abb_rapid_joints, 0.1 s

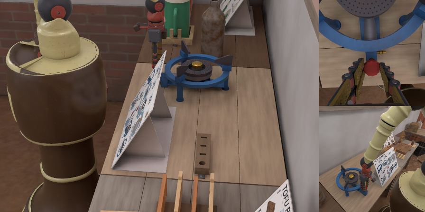R joints -9 5 46 108 1 20 28, 432 64 111, 0 0 -100, -35 -94 0, 35. Torso joints 266. Base. Camera 35 -1793 1130, 18 82 -55, 97 -22 -1
MoveAbsJ [-8.7,5.5,46.4,108.1,1.0,19.9,28.0], vmax, fine, tool0;
g_MoveTo 35.0;
Set_torso [265.8];
Set_base [0.0,0.0,0.0];

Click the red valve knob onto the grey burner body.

MoveAbsJ [-8.8,6.1,46.8,107.8,0.9,19.2,28.1], vmax, fine, tool0;
g_MoveTo 0.0;
